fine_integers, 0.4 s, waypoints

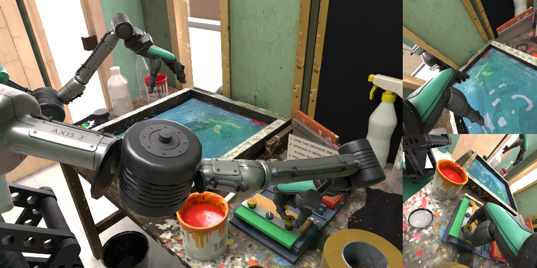R 528 -403 88, 0 2 -100, -7 100 2, 7, tips 15 33 124, 16 63 125, 7 45 63, -10 42 56, -22 41 51. L 556 125 234, 0 0 -100, -100 0 0, 96, tips 15 12 123, 21 -106 124, 4 -106 125, -13 -107 122, -28 -104 102. Base. Camera 118 -705 597, 48 72 -51, 81 -58 -7
52774,-40332,8832,-1030,31366,282,672,1505,3257,12398,1578,6324,12476,661,4533,6259,-1045,4237,5619,-2189,4147,5113,55559,12507,23412,22213,-22202,-25,9600,1503,1199,12308,2111,-10567,12423,402,-10621,12530,-1255,-10690,12154,-2814,-10437,10222,0,0,0

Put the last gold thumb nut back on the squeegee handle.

52774,-40332,8432,-1162,31370,182,0,1622,4863,11858,1815,4740,11915,658,4454,6330,-1066,4261,5585,-2129,4079,5132,55590,12484,23401,22217,-22212,-17,9600,1502,1199,12308,2112,-10567,12423,402,-10621,12530,-1256,-10690,12155,-2815,-10437,10222,-6,-12,4
